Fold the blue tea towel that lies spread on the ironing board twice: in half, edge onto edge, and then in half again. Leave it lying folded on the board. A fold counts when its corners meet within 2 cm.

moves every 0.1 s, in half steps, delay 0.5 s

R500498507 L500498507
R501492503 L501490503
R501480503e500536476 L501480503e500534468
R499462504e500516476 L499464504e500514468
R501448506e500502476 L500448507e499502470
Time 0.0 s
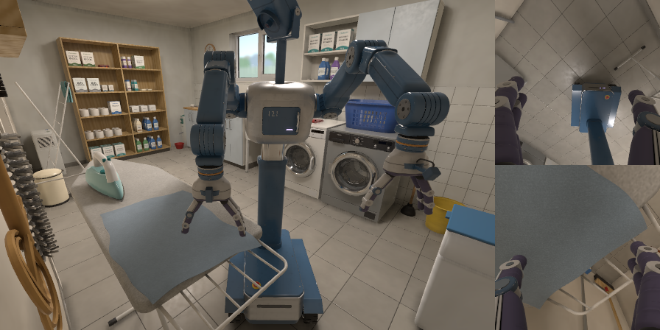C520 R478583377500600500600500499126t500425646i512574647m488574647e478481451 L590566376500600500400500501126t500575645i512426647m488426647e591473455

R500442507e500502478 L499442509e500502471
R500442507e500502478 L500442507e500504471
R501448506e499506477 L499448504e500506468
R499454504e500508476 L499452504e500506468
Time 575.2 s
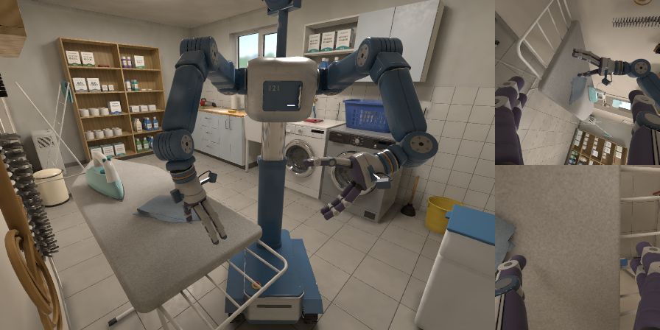C520 R468586383521598505567489427124t500435650i512577645m488573646e464473446 L543555378409541496459409499126t500576646i512426647m488426647e595474444

Rt500517499m500495500
Rt500514498m500494500
R498496511t500512497m500494500
R494490527500498500500t500511497m500494500
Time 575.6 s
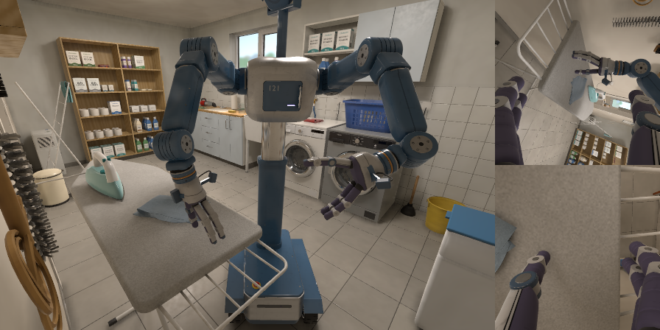C520 R468586383521598505567489427089t500461655i512570647m488565648e464473446 L543555378409541496459409499126t500576646i512426647m488426647e595474444

R488486545498496499500t500510496m500495499
R486490560499496497500t500510495m500495499
R484496566499494497500t500509494m500495499
R482502565499494497500t500509493
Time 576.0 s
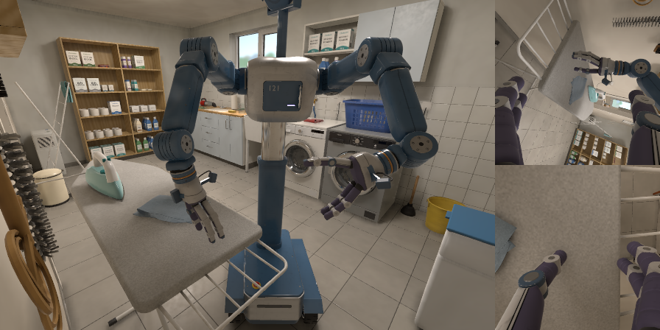C520 R468586384521598505567490427066t500480654i512569647m488558648e464473446 L543555378409541496459409499126t500576646i512426647m488426647e595474444

R482502565499494497500t500510493
R484502566501494498500t500510491
R485502565501494498500t500508493
R483502568501494498500
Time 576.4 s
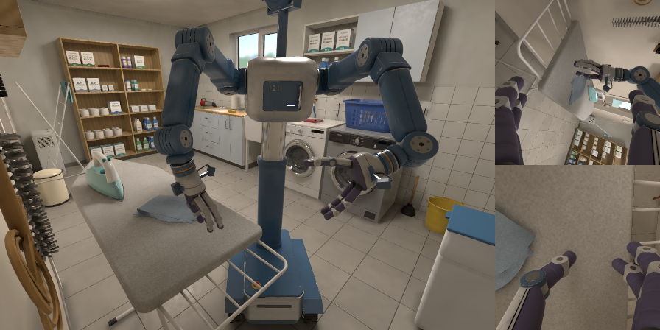C520 R466584394522597505570488429051t500493648i512569647m488551647e459466450 L543555378409540496460409499126t500576646i512426647m488426647e595474444

R481502567499494497500t500502498
R481500567501494498500
R480502569501494498500
R479500570501494498500
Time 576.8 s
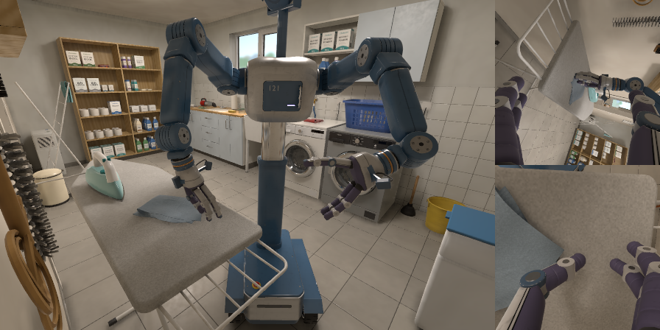C520 R463585406524597506572486433038t500504639i512569647m488550647e452460454 L543555378409540496460409499126t500576646i512426647m488426647e595474444

R478500572501494498500
R478498572503494499500
R477500574503494499500
R477500574503494499500
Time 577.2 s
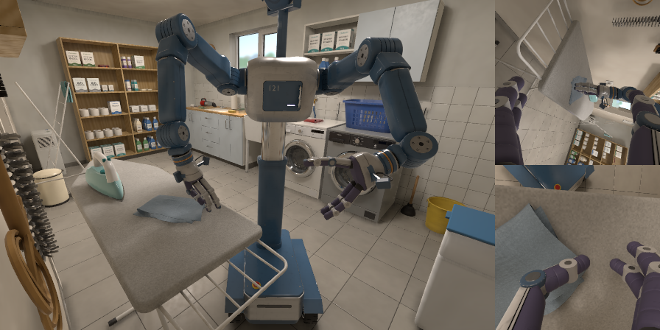C520 R460586419526596506575484436037t500506637i512569647m488550647e442458460 L543555378409540496460409499126t500576646i512426647m488426647e595474444

R480498569503494499500
R481496560502494501500
R482496551502494501500
R484496545
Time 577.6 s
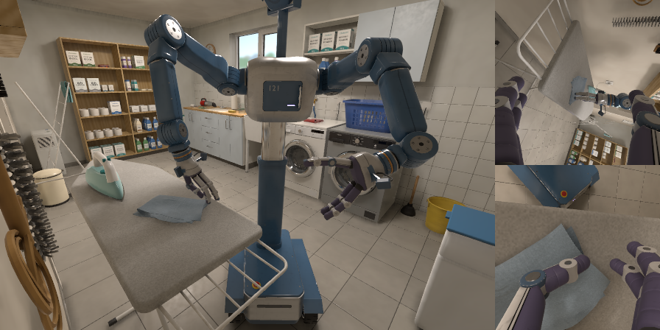C520 R457587432528596508577482439036t500506637i512569647m488550647e429459469 L543555378409540496460409499126t500576646i512426647m488426647e595474444

R485494540501494503500
R487494533
hold
hold
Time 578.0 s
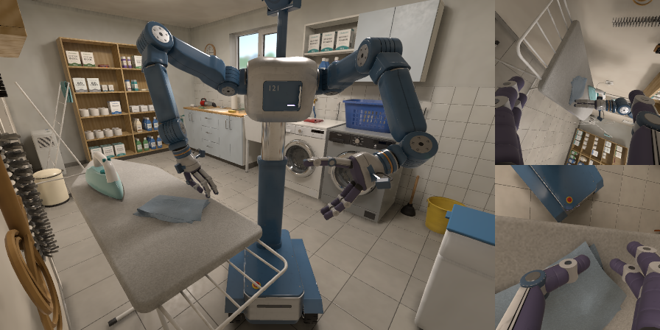C520 R455587441529595509579481441036t500506637i512569647m488550647e418462479 L543555378409541496460409499126t500576646i512426647m488426647e595474444

hold
Ri500505499m500510500
R490492518500498500500
Ri500505499m500510500
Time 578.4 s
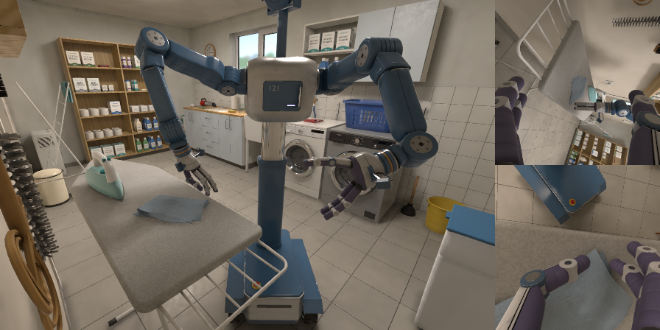C520 R454588445529595509580481443036t500506637i512569647m488550647e415464483 L543555378409541496459409499126t500576646i512426647m488426647e595474444

Ri500505499
Ri500504499
R493494517i500503499
hold
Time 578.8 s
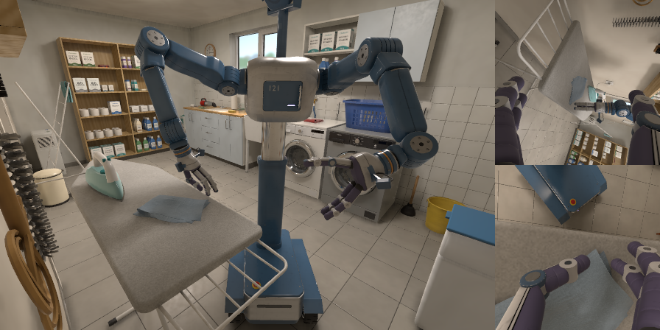C520 R454588444529595510580482443041t500506637i512573646m488556647e415464483 L543555378409541496459409499126t500576646i512426647m488426647e595474444

hold
hold
hold
hold
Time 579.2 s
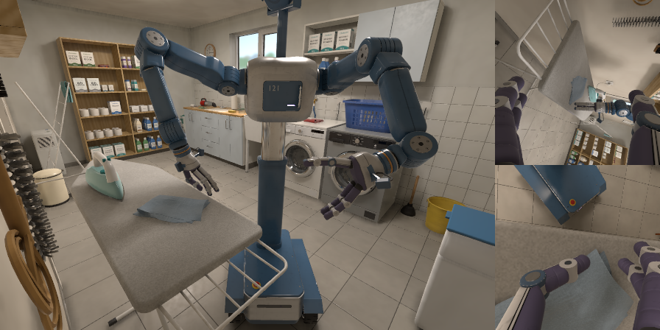C520 R454588444529595510580481443046t500506637i512577645m488561647e414464483 L543555378409541496459409499126t500576646i512426647m488426647e595474444

R490492518
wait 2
R492492519
hold
R492494519
R488502518499494502500
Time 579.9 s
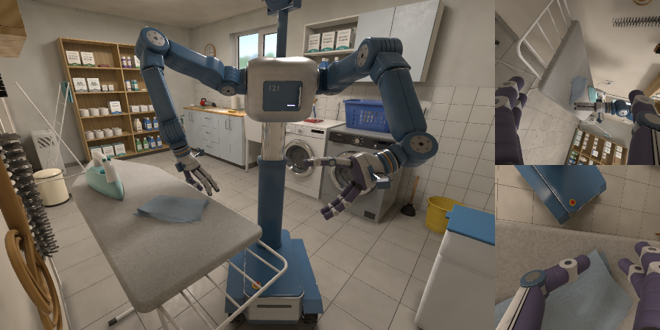C520 R454588444529595510580481443046t500506637i512578645m488561647e414464483 L543555378409541496459409499126t500576646i512426647m488426647e595474444

R484508520498492503500
R484510520498490503500
R485510519499492502500
R485508519499492502500
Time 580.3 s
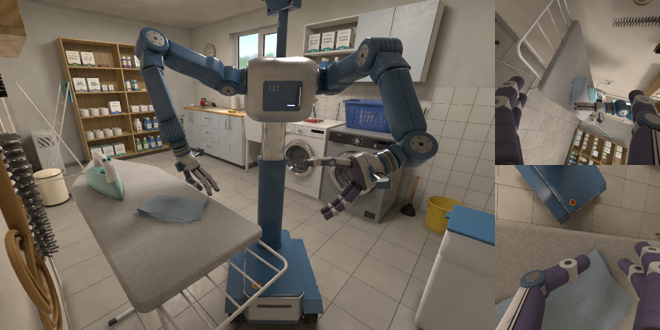C520 R454587445529595510580481443046t500506637i512578645m488561647e414464483 L543555378409541496459409499126t500576646i512426647m488426647e595474444

R486506520498494503500
R488504518498494503500
R488504518499494502500
R489504517499494502500
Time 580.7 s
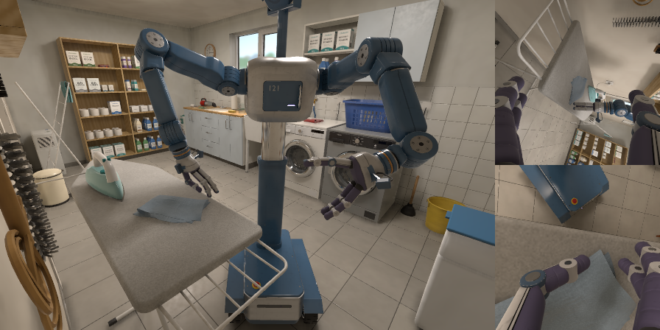C520 R453590445528595510582481447046t500506637i512578645m488561647e415466482 L543555378409541496459409499126t500576646i512426647m488426647e595474444

R489502517
R490500515499496502500
R490500515500494500500
R492502516
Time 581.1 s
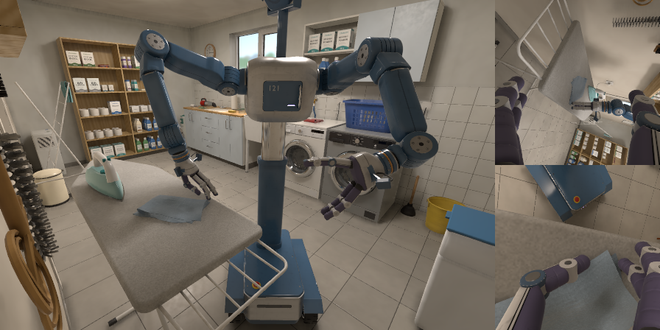C520 R452593445527596510584481450046t500506637i512578645m488561647e415467480 L543555378409541496459409499126t500576646i512426647m488426647e595474444

R493500514502494501500
R493498514
R492496516501496503500
R492496516
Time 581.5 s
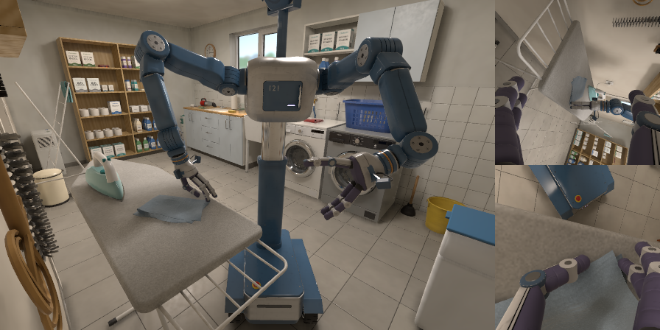C520 R451595445527596510585481452046t500506637i512578645m488561647e416468478 L543555378409541496459409499126t500576646i512426647m488426647e595474444

hold
Rm500499500
R492496516501494503500t500498501
R490496515501490503500t500499500
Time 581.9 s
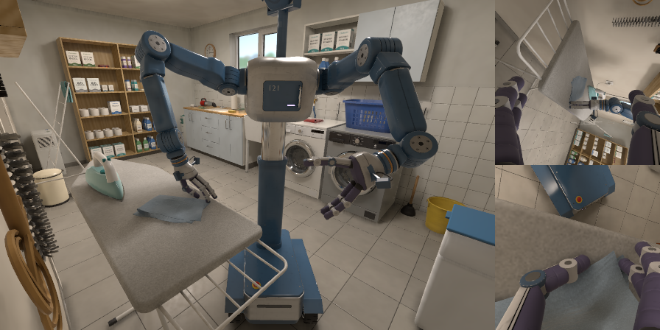C520 R451596445528596511586480454046t500506637i512578645m488561647e417468477 L543555378409541496459409499126t500576646i512426647m488426647e595474444

R490496515501488503500t500498501
R492496516502486504500t500496502
R492494516502486504500t500494504
R492494516503488502500t500493506
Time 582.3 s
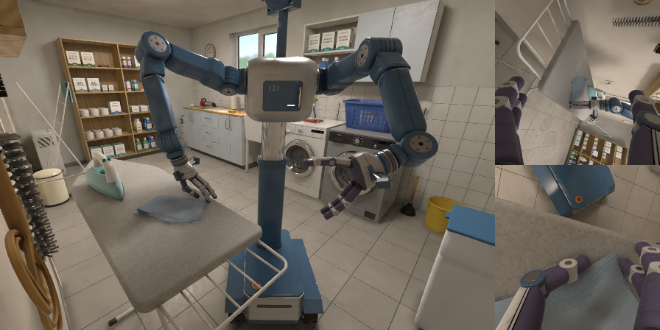C520 R450596445527596510587480455046t500506637i512578645m488562646e417468477 L543555378409541496459409499126t500576646i512426647m488426647e595474444

R492496516502488501500
R492496516502488501500
R492498516502488501500t500492506
R492498516502490501500t500490506
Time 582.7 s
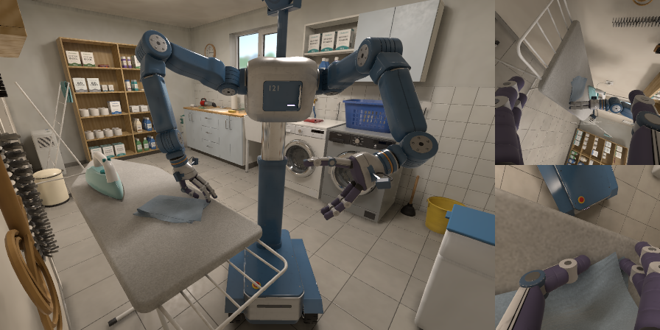C520 R450596444526596512591480462047t500506636i512578645m488562646e419467475 L543555378409541496459409499126t500576646i512426647m488426647e595474444

R492498516502494501500t500488506
Rt500487507
Rt500486507
Rt500485507
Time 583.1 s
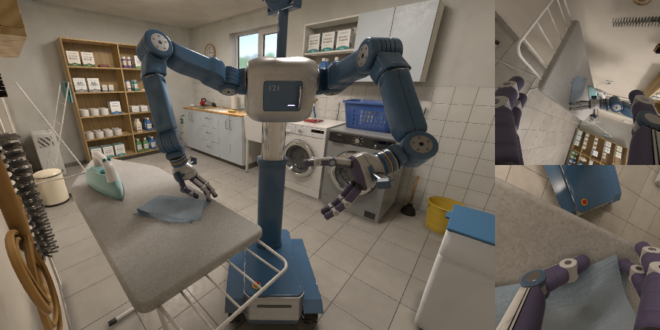C520 R450596444525596515593480470046t500507637i512578645m488561646e420467474 L543555378409541496460409499126t500576646i512426647m488426647e595474444

Rt500485507
hold
Rt500487507
R493498517499502494500t500490506
R494496515497506491500t500492505
R495494518498512492500t500495504
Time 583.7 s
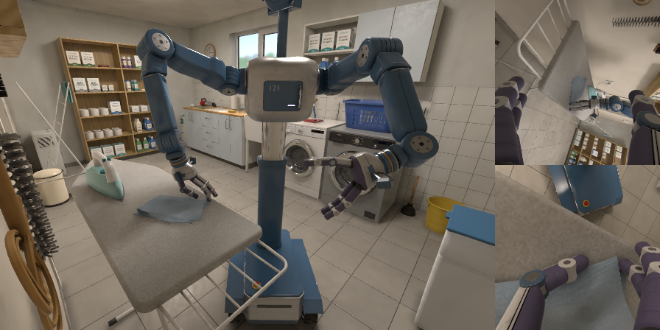C520 R450596444525596515594480472049t500504638i512578645m488561646e421467473 L543555378409540496460409499126t500576646i512426647m488426647e595474444

R495496518499516497500t500499503
R496496519502518501500t500502502
R499494519502518504500t500504501
R498494518503514509500t500504500
R498494518505512513500
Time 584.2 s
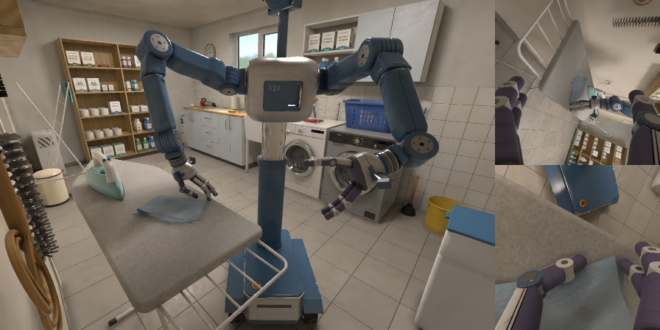C520 R450596444530595513592475470051t500502639i512578645m488561646e417468477 L543555378409540496460409499126t500576646i512426647m488426647e595474444

R496496517509508516500t500499499
R497496515509504518500
Rt500497500
hold
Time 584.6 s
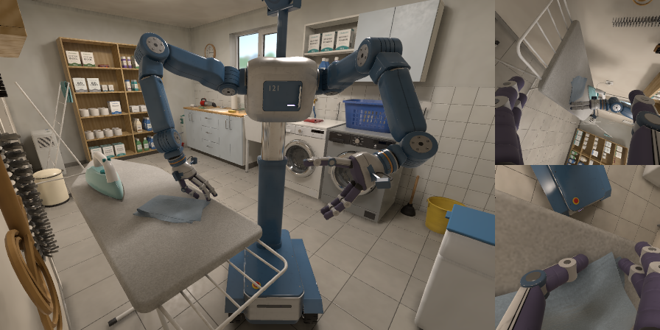C520 R451596444531595509587476457047t500506639i512578645m488561646e416468479 L543555378409541496459409499126t500576646i512426647m488426647e595474444

R490498515502498504500
hold
R490498515
hold
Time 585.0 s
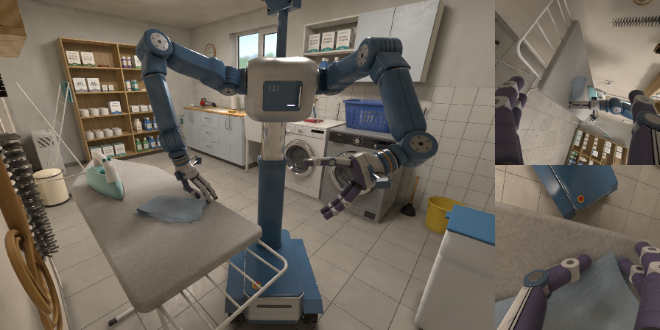C520 R452595445522597512586486451046t500506638i512578645m488560646e421465473 L543555378409541496459409499126t500576646i512426647m488426647e595474444

R490498515502494504500
R488498514502490504500
R488500514502486504500
R490498515502486504500
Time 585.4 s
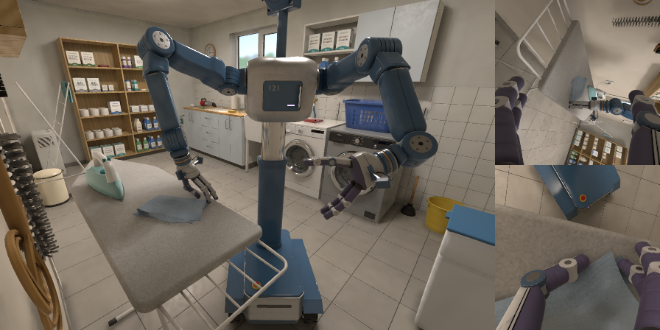C520 R451595445522597512586487451047t500505638i512578645m488561646e421465473 L543555378409541496459409499126t500576646i512426647m488426647e595474444

R492498516503486502500
R492498516503486502500
R492498516502486504500
R492498516502488504500
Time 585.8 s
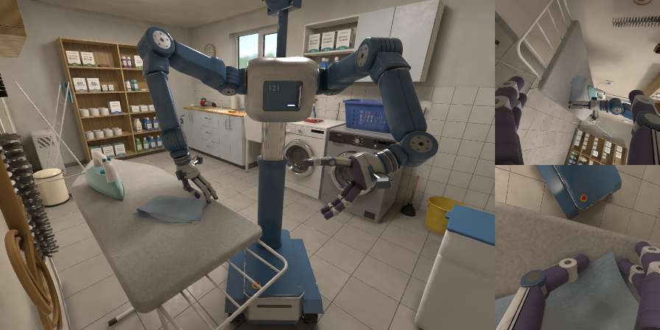C520 R451595444521597513588487454047t500505638i512578645m488561646e422465472 L543555378409541496459409499126t500576646i512426647m488426647e595474444

R493498517502488504500
R493498517503488502500
hold
hold
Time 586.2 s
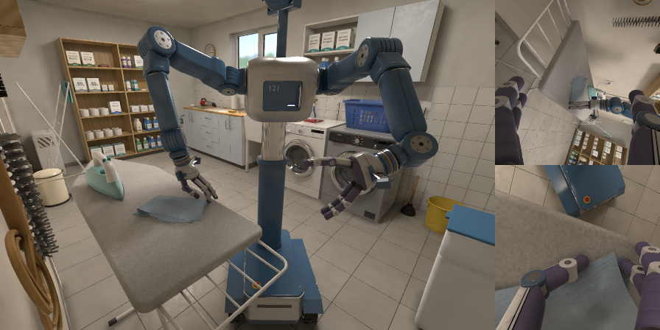C520 R450596444520597515591487462048t500505638i512578645m488563646e423465471 L543555378409541496459409499126t500576646i512426647m488426647e595474444

R493498517502498504500
hold
hold
R493498517503496502500
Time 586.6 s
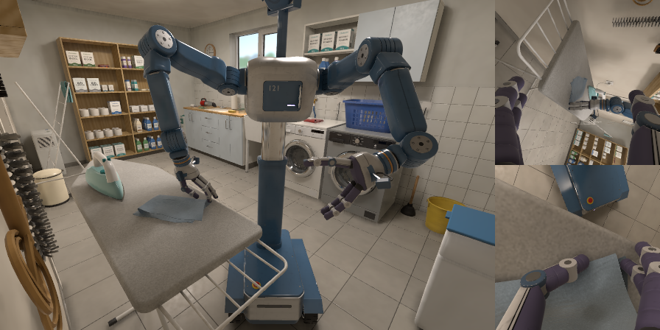C520 R450596444519597516594487469048t500505638i512578645m488563645e424465470 L543555378409541496459409499126t500576646i512426647m488426647e595474444

R493498517503492502500
R493498517502490504500
R493498517502492504500
R493498517502492504500
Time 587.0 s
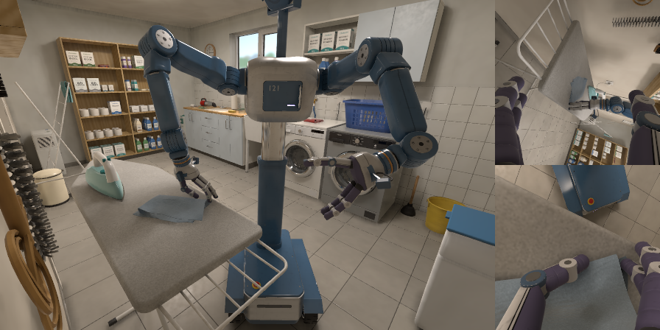C520 R450596444519597516594487469049t500505638i512578645m488564645e424465470 L543555378409541496459409499126t500576646i512426647m488426647e595474444

R493498517503492502500
hold
R494498515
R494498515501498503500
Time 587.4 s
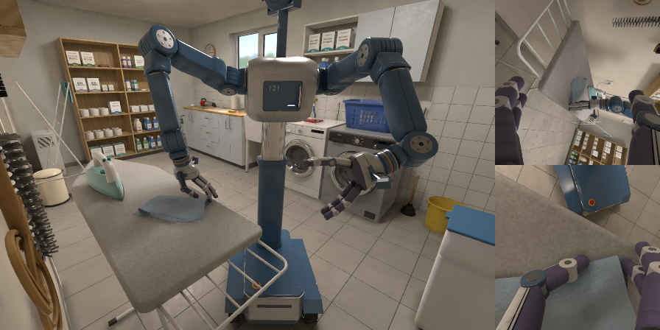C520 R450596444518597517595487473049t500505638i512578645m488564645e425464470 L543555378409541496459409499126t500576646i512426647m488426647e595474444

hold
hold
R494486515
R494474515
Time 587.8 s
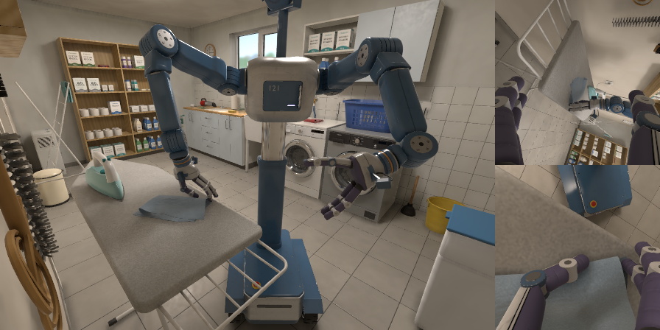C520 R450596444517597518596487476049t500505638i512578645m488564645e426464469 L543555378409541496459409499126t500576646i512426647m488426647e595474444

R493466514
R494464515
R494462515
R494464515
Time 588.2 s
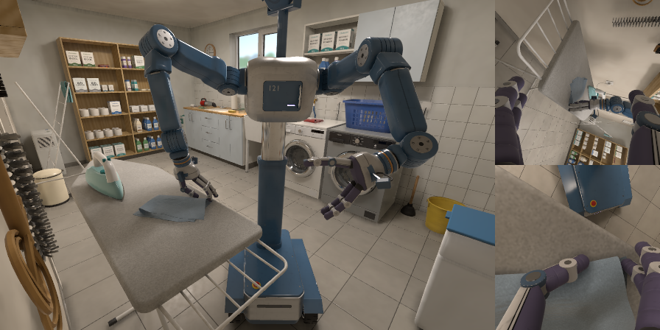C520 R450596444517597518596487477049t500505638i512578645m488564645e425464470 L543555378409541496459409499126t500576646i512426647m488426647e595474444

R493464514
R494468513
R494478515
hold
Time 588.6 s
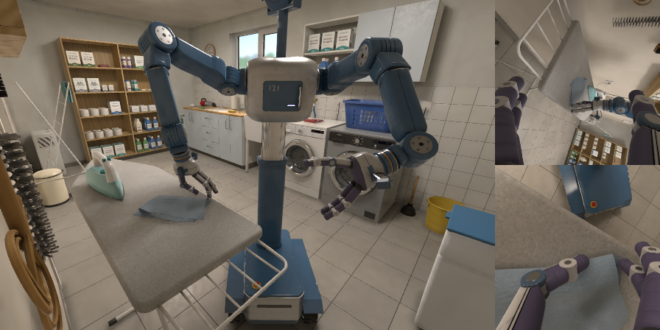C520 R450590444517597518597488477047t500505638i512578645m488561646e423461474 L543555378409541496460409499126t500576646i512426647m488426647e595474444

hold
R494496513502500501500
hold
hold
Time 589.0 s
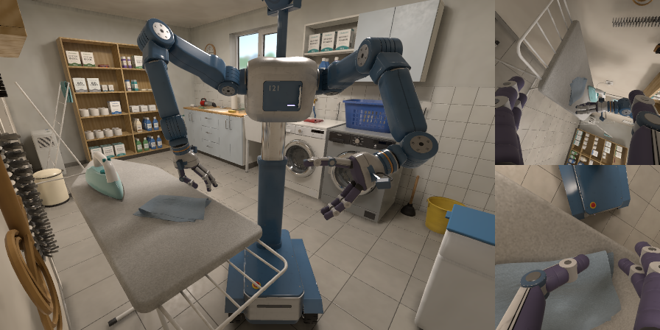C520 R450584444516597518597488477047t500505638i512578645m488561646e420458479 L543555378409541496459409499126t500576646i512426647m488426647e595474444

Rt500490506i500506497m500502501
Rt500484506i500511494m500508499
Rt500481507m500511498
Rt500479507i500507496m500512497
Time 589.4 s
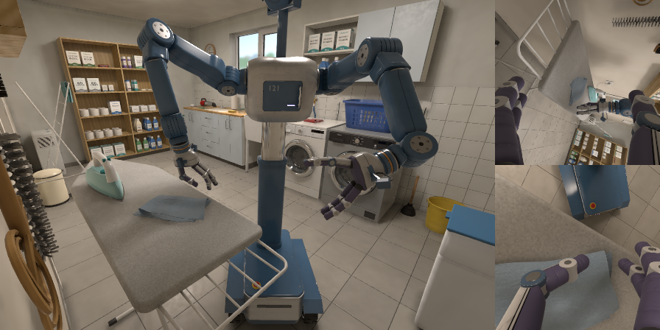C520 R450584444516597518597488477047t500505638i512578645m488561646e421458478 L543555378409541496459409499126t500576646i512426647m488426647e595474444

Rt500478505m500510497
Rt500478504m500508498
Rt500477502m500507498
Rt500477500m500506498
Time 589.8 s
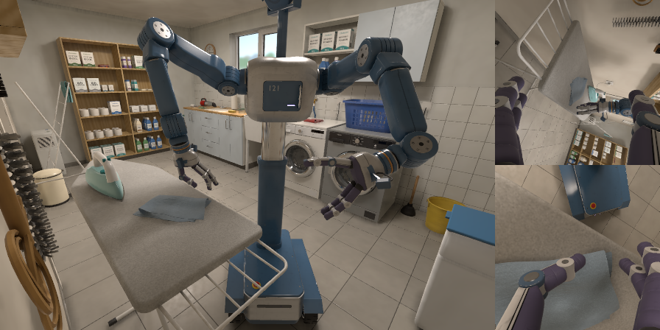C520 R450584444516597518597488477063t500495643i512585641m488565647e421458478 L543555378409541496459409499126t500576646i512426647m488426647e595474444

Rt500477498m500506498
Rt500480498m500506498
Rt500484498m500505498
Rt500487498m500505498
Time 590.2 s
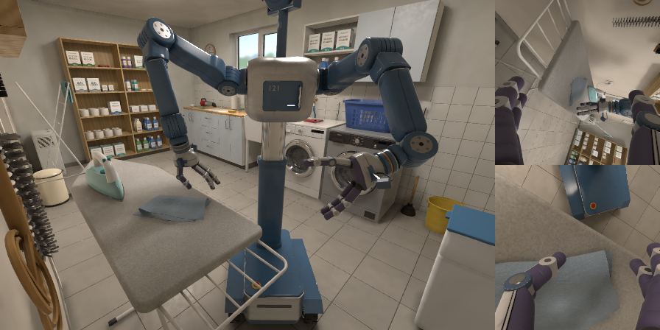C520 R450584444516597518597488477096t500470649i512589639m488577643e421458478 L543555378409541496459409499126t500576646i512426647m488426647e595474444

R497494512502502501500t500487498m500504498
R505492493502510501500t500488498
R513492470499518502500t500489497
R519492457499524502500t500490497
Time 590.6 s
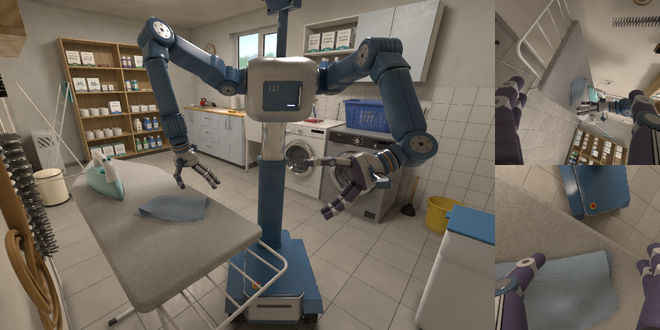C520 R450584444516597518597488477126t500444648i512589639m488585641e421458478 L543555378409541496459409499126t500576646i512426647m488426647e595474444

R522492454499526502500
R522490454499524502500
R522490454497524501500
R523492453497526501500
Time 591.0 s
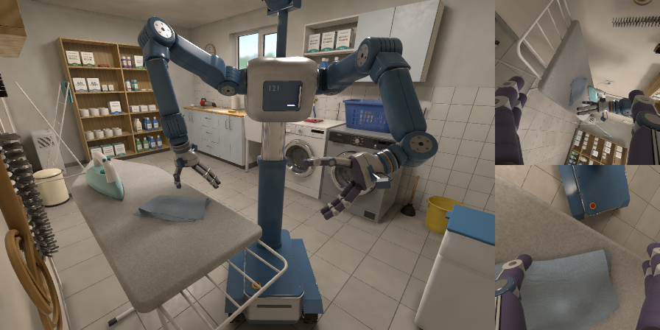C520 R451583442517597518596489473126t500428646i512589639m488589639e426456474 L543555378409541496459409499126t500576646i512426647m488426647e595474444

R523492453497526501500
R523492453497524501500
R524492451497524501500
R523492453499526502500
